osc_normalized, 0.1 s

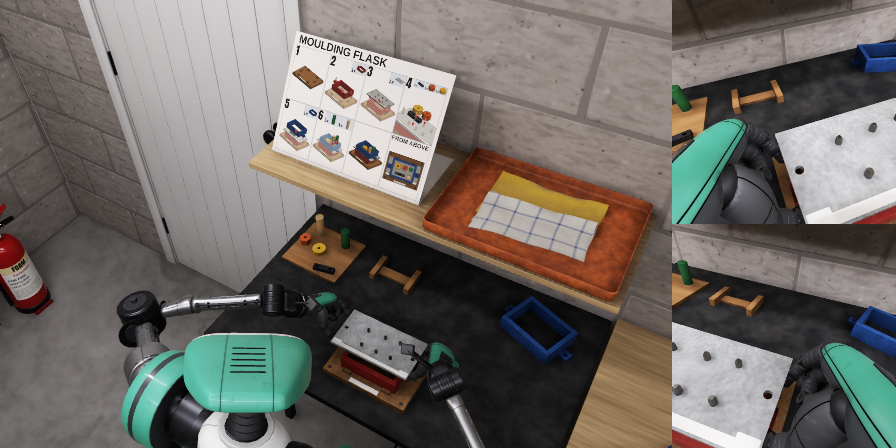R 512 -149 876, 2 50 -86, 100 -1 2, 32, tips 15 14 124, 15 79 125, 6 44 74, -10 40 66, -21 39 60. L 513 67 875, 2 -50 -86, -100 0 -3, 32, tips 15 -14 124, 15 -79 126, 6 -44 74, -10 -40 66, -22 -39 60. Base. Camera -273 -477 2186, 59 40 -70, 53 -85 -4

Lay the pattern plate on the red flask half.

[0.002, 0.001, -0.023, 0.000, 0.000, 0.000, 0.33, 0.000, 0.000, 0.000, 0.000, 0.000, 0.000, 0.000, 0.000, 0.000, 0.000, 0.000, 0.000, 0.000, 0.000, 0.000, 0.001, 0.001, -0.027, 0.000, 0.000, 0.000, 0.33, 0.000, 0.000, 0.000, 0.000, 0.000, 0.000, 0.000, 0.000, 0.000, 0.000, 0.000, 0.000, 0.000, 0.000, 0.000, 0.000, 0.000, 0.000]
